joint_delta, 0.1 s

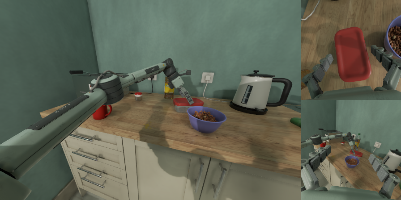R joints 30 70 44 138 -72 70 26, 362 -223 1235, 76 65 -7, 64 -76 -6, 116. L joints 101 9 -85 36 -65 76 -44, 771 -17 983, 19 -54 -82, -94 -33 0, 116. Torso joints 285. Head 17 20. Camera 157 28 1187, 90 28 -34, 30 -95 0

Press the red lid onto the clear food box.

L509524511524508502506500
